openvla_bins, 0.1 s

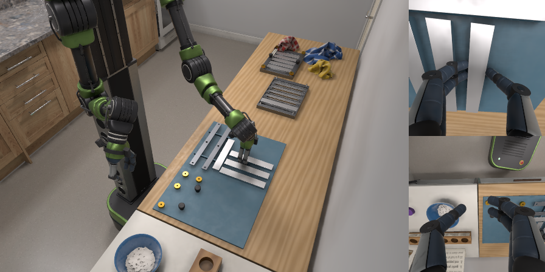R -276 127 1051, 1 72 69, 38 -64 67, 39, tips 0 -28 145, 12 27 147, -12 27 147. L 185 94 1372, 0 72 69, 43 -63 65, 30, tips 0 24 146, 12 -23 146, -12 -23 147. Base. Camera 1904, 0 -72 -69

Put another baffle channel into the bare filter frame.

128 128 128 128 128 128 78 128 128 128 128 128 128 128 128 128 128 128 128 128 128 128 27 128 124 126 128 131 127 128 131 127 128 128 128
